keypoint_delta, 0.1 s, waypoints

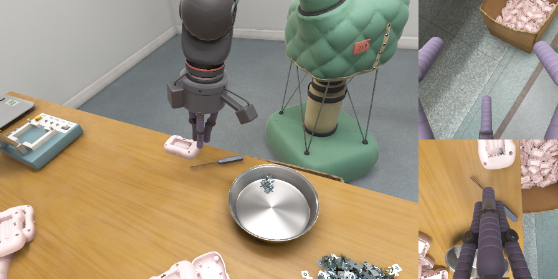R -67 351 382, -20 98 -1, 11 4 99, 13. L 694 316 496, -73 62 -29, -45 -13 88, 102. Camera 1171, -10 68 73, 99 14 0

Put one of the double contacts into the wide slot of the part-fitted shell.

R510496492509500493496500494 L500500500500499499500499499
